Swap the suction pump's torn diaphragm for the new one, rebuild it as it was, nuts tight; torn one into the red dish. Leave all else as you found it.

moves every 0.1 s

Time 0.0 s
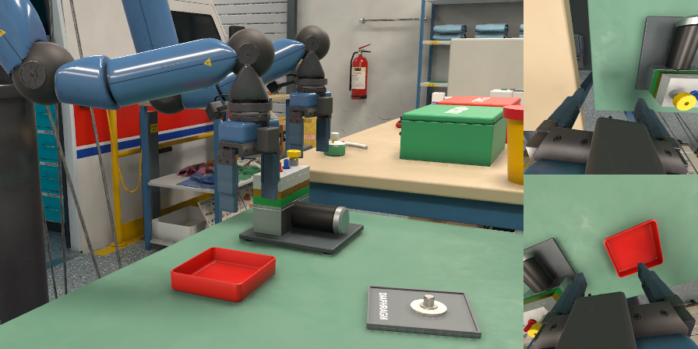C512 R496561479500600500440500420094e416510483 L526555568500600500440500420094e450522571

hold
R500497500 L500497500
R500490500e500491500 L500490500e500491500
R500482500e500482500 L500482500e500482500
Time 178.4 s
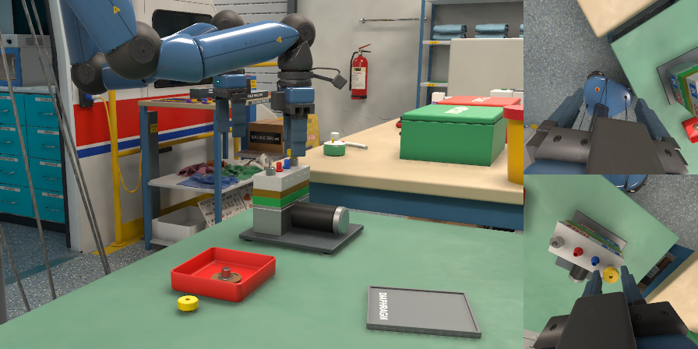C512 R517551542500600500473500596033e447501503 L483547583503600500538499408094e405513588

R500500499500496500500
hold
hold
hold
hold
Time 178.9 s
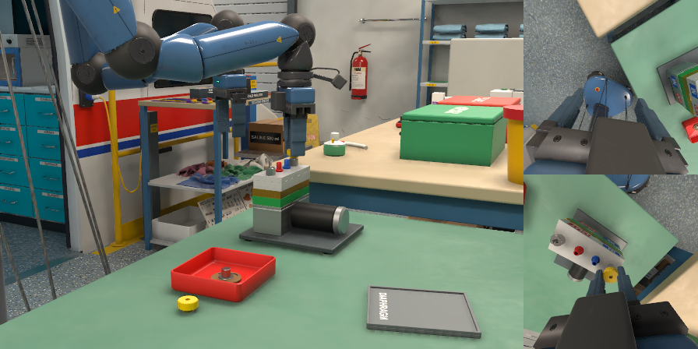C512 R517551542500600500471500596025e447501503 L483547583503600500538499408094e405513588

R500500500500524500500
R500500500500547500500
R500500500500553500500
R500500500500554500500
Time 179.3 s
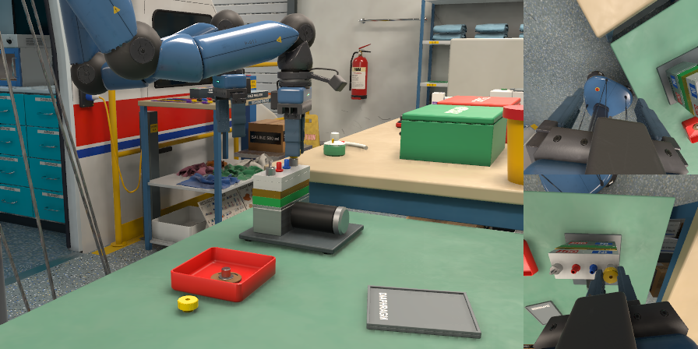C512 R517551541500600500536500593025e447501503 L483547583503600500538499408094e405513588

R500500500500554500500
R500500500500554500500
R500500500500554500500
R500500501500554500500
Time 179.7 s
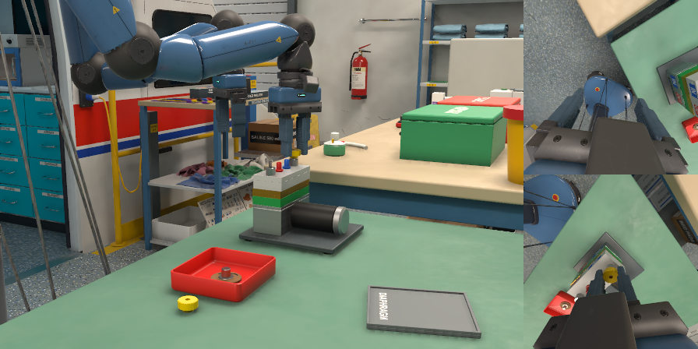C512 R516551541500600500593500537025e447501503 L483547583503600500538499408094e405513588

R501500501500555500500
R501500501501555500500
R501500501501554500500
R501500501500554500500
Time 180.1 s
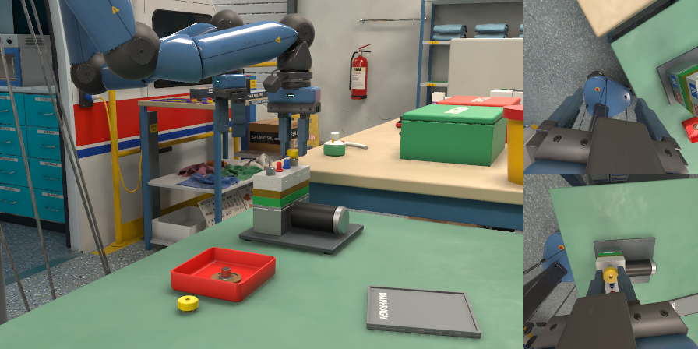C512 R516551541500600500590500456025e446501503 L482547583503600500538499408094e405513588

R502500501500554500500
R502500501501554500500
R502500501501554500500
R502500501501554500500
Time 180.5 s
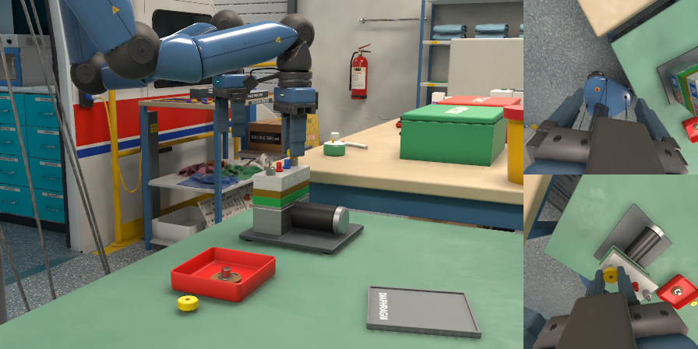C512 R516551542500600500528500404025e447501503 L482547583503600500538499408094e405513588

R502500500501555500500
R502500500500555500500
R502500500500554500500
R502500500500554499500
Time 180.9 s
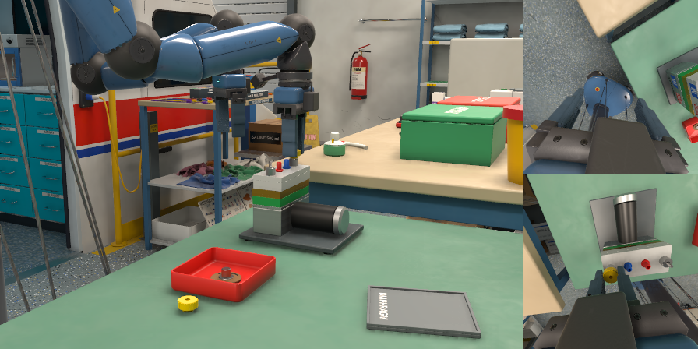C512 R516551542500600500448500415025e447501503 L482547583503600500538499408094e405513588

R502500499500554499500
R502500499500554500500
R502500499500555500500
R502500499500555499500
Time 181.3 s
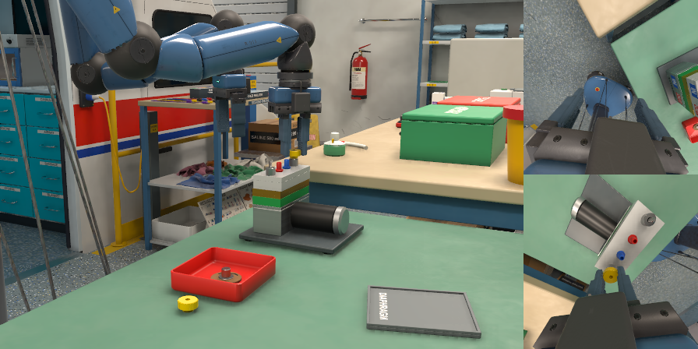C512 R516551542500600500402500482025e447501503 L482547583503600500538499408094e405513588

R502500499500554500500
R501500499500554500500
R501500499500555500500
R501500499500551500511
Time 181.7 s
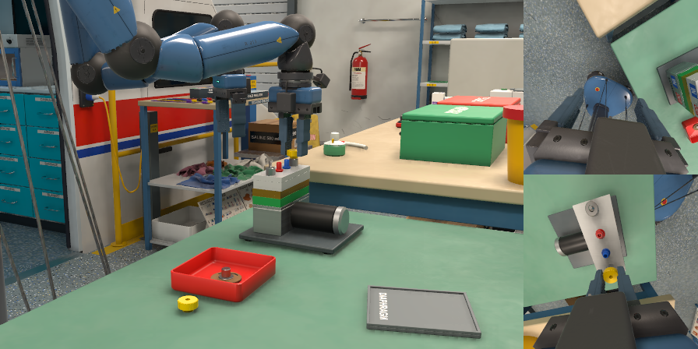C512 R516551542500600501420500560025e447501503 L483547583503600500538499408094e405513588

R501500499500533500500
R500500499500513500500
R500499499500504500500
hold
